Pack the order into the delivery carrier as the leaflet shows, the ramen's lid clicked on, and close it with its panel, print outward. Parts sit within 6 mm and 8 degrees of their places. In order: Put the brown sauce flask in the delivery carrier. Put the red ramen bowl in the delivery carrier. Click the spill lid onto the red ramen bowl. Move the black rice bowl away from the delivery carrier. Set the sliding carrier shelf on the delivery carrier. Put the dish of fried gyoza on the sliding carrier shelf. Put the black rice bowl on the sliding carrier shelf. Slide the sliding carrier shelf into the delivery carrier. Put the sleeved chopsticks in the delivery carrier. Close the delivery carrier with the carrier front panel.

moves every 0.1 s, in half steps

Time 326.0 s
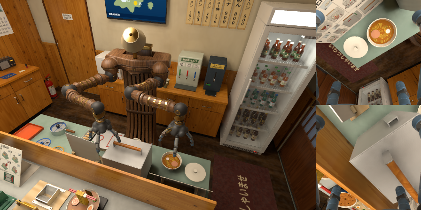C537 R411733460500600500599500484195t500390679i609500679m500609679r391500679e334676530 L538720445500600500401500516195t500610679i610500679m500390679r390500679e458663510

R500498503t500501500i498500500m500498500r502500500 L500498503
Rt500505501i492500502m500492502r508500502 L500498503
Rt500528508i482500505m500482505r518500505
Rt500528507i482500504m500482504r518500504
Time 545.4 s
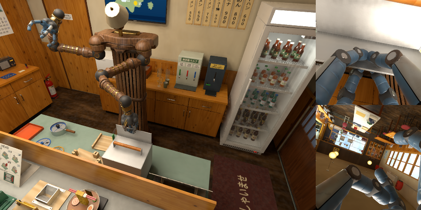C537 R280592581477543413585466461000t500534622i574500679m500532679r425500679e243641682 L457737483510599500420508440004t500508678i513500680m501484682r487495681e390662567

L504568502e504540502
L503568503e506542500
L503552503e504532502
L503538503e506522498
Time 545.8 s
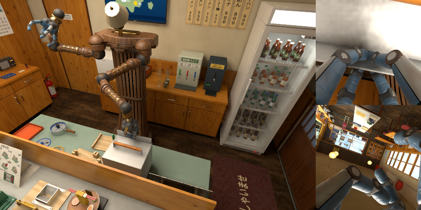C537 R280592581477543413585466461000t500534622i574500679m500532679r425500679e242641682 L457751483510599500420508440004t500508678i513500680m501484682r487495681e390670567

L503528503e504516499
L503518503e503514500
L501510502e505506496
L501506502
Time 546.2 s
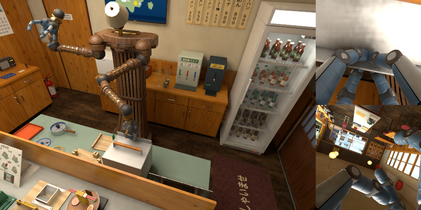C537 R280592581477543413585466461000t500534622i574500679m500532679r425500679e242641682 L457755483510599499420508440004t500508678i512500680m501484682r487495681e391672568

L503502503t500499500i495500498
Li494501497
Lt500498499i490500495
Lt500496497i492500496
Lt500499499i497500499
Lt500499500m502505498r503503499
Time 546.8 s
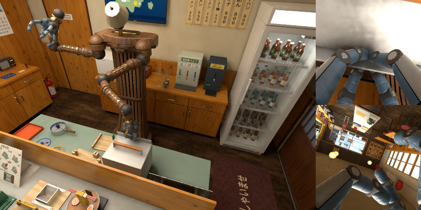C537 R280592581477543413585466461000t500534622i574500679m500532679r425500679e242641682 L458755483510599499420508440005t500510678i513501680m501485682r487495681e391672568

L501504502i498500499m502504498
Lr504503498
hold
hold
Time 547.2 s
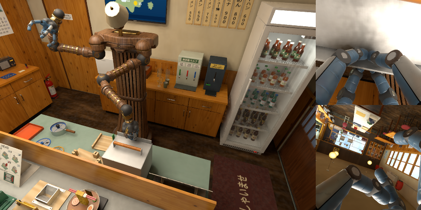C537 R280592581477543413585466461000t500534622i574500679m500532679r425500679e242641682 L458755483510599499420508440005t500509679i513500680m501484682r487495682e391672568

Lt500501500i501500500m500499500r499501500
hold
Lm500499500r499501500
Li501500500m501499500r499501500
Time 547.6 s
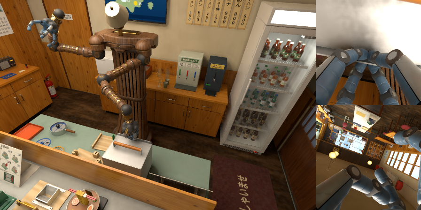C537 R280592581477543413585466461000t500534622i574500679m500532679r425500679e242641682 L457755483510599499420508440007t500509678i514500680m501482683r484495682e391672568

Lt500501500
Lm501499500
hold
hold
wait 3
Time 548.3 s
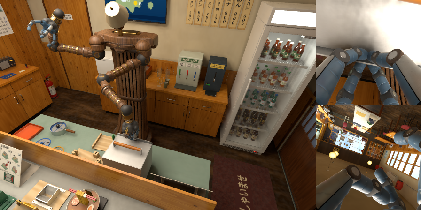C537 R280592581477543413585466461000t500534622i574500679m500532679r425500679e242641682 L457755483510599499420508440009t500509678i514500680m501481683r483495682e391672568

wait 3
Lt500501500i501500500m499499500r499500500
Lr499501500
hold
Lm499499500r499501500
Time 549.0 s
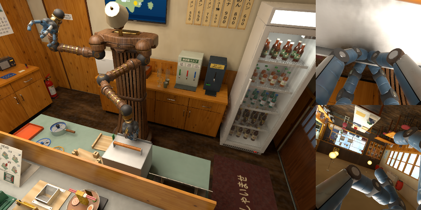C537 R280592581477543413585466461000t500534622i574500679m500532679r425500679e242641682 L457755483510599499420508440010t500510677i514500679m500480683r482495682e391672568

hold
hold
hold
hold
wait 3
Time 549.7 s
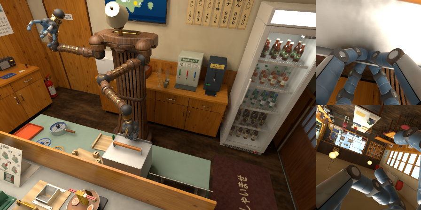C537 R280592581477543413585466461000t500534622i574500679m500532679r425500679e242641682 L457755483510599499420508440010t500510677i514500679m500480683r482495682e391672568

hold
hold
hold
L504492502
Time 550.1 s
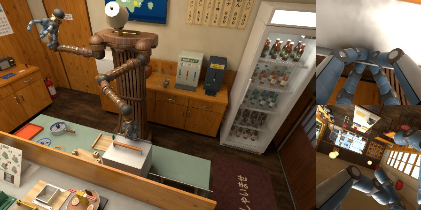C537 R280592581477543413585466461000t500534622i574500679m500532679r425500679e242641682 L457755483510599499420508440011t500510678i515500679m500480683r482495682e391672568

L504480502
L503464503t500501500i501500500m500499500r499500500
L504448507
L509434516t500501500i501500500e493464501
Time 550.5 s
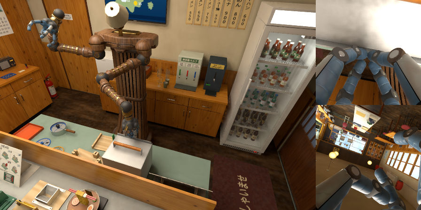C537 R280592581477543413585466461000t500534622i574500679m500532679r425500679e242641682 L458746483510599499420507440012t500511678i516500680m500479683r481495682e390669568

L511426528t500501500i501500500m500499500r499502500e487460509
L516420539t500501500e485458510
L518420548t500501500i501500500m500499500r499502500e482460516
L519420552t500501500m500499500r499502500e482464519
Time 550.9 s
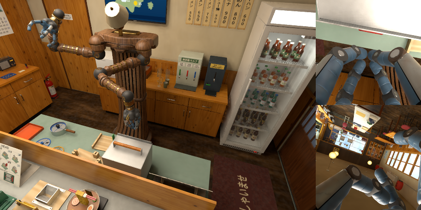C537 R280592581477543413585466461000t500534622i574500679m500532679r425500679e242641682 L461729492510600498420507440015t500512678i517500680m500478683r480498682e386659571

R504496502 L519422549t500501500i501500500m500499500r499502500e485462516
L516442539t500501500m500499500r499502500e492468509
L511462525t500501500i501500500m500499500
L508480512t500501500m500499500r499501500
